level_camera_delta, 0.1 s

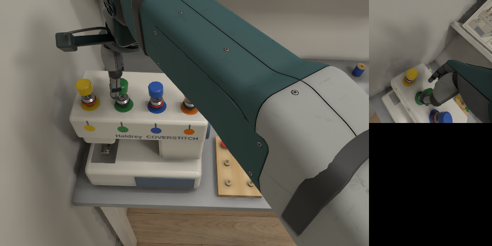R -116 398 370, -11 98 -18, -30 14 94, 26, tips 19 18 125, 15 74 126, 6 44 74. Base. Camera 687, 3 82 57, 100 -4 0

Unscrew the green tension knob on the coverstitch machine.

R519502500500502500499t494500500i500500500m501500500 B500500500
